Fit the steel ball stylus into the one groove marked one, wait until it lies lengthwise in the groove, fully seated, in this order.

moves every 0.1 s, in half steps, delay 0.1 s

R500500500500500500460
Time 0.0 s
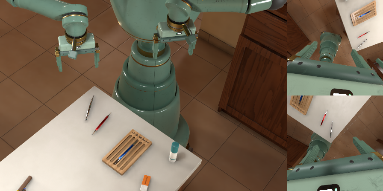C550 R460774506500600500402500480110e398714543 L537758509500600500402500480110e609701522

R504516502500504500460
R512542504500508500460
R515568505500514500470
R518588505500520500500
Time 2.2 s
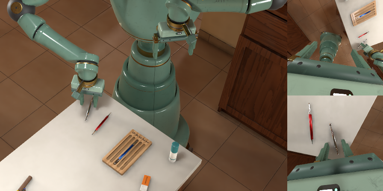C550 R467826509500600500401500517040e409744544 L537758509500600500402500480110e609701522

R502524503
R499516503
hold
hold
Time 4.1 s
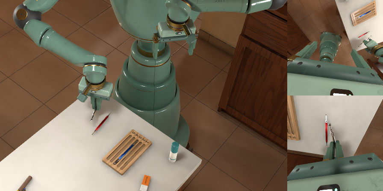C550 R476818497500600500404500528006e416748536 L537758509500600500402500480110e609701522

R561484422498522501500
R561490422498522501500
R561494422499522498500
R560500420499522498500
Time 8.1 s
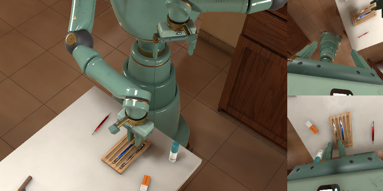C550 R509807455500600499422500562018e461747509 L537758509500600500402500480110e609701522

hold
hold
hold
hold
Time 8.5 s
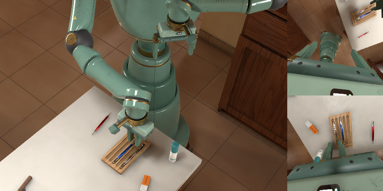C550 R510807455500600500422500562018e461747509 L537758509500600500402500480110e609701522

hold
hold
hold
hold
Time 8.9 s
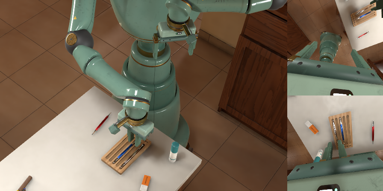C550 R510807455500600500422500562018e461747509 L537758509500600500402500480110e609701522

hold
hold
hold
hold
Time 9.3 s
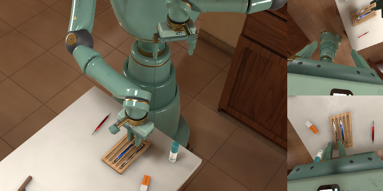C550 R510807455500600500422500562018e461747509 L537758509500600500402500480110e609701522

done
